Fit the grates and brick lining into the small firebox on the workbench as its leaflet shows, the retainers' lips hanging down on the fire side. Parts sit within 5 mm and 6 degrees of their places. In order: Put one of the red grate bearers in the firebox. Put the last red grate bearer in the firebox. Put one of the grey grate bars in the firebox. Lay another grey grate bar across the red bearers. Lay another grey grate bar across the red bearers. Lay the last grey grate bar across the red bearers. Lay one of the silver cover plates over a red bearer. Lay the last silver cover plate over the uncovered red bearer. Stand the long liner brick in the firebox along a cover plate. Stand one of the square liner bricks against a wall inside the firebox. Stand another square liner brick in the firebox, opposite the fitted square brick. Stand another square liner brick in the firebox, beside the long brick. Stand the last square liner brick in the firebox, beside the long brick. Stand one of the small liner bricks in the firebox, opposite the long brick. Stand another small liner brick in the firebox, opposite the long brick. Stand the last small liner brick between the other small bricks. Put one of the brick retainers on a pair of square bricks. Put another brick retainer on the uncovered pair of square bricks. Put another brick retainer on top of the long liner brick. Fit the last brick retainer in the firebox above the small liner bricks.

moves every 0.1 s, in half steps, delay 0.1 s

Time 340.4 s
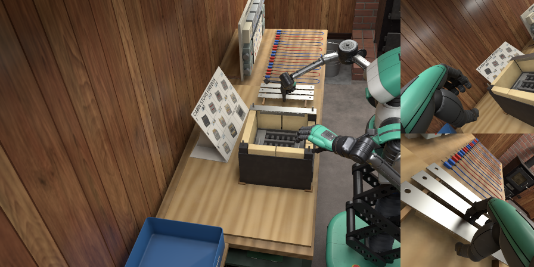C539 R579829716502600509524490597046t515517624i523578625m506578625r490540566l478539560e653763705 L567739516464582544554557438042t515482625i522425626m504425625r487424622l472423609e654768457

R500500492i501498500
R498494494e502490499
R500484500i500497500m500498500
R501478504i500497500
R502484508
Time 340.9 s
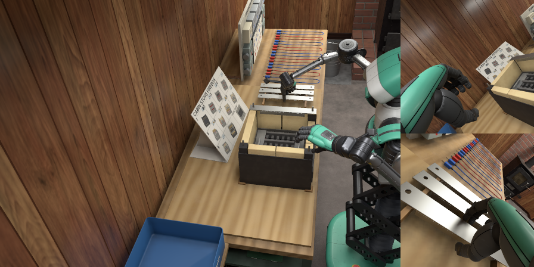C539 R579827715502600509523491597045t515517624i524577625m506578626r490540566l478539560e653762705 L567739516464582544554557438042t515482625i522425626m504425625r487424622l472423609e654769457

R502498508i500501500m500499499
R502508506i500501500
R501514502
R500516500
R500514500
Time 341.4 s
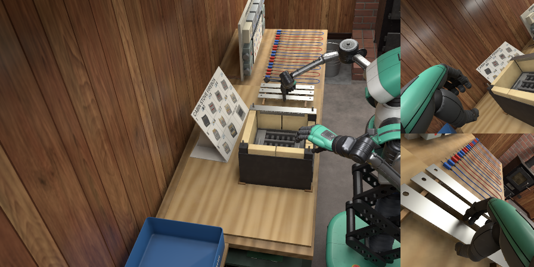C539 R579828717502600509524491597044t515517624i524577625m506576625r490540566l478539560e654762705 L567739516464582544554557438042t515482625i522425626m504425625r487424622l472423609e654769457

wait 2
Rm500501501
hold
Rt500502500i500497500m500498500
Rt500505500i500495500m500495500
Ri500495500
Rt499504500i500495500m500495500
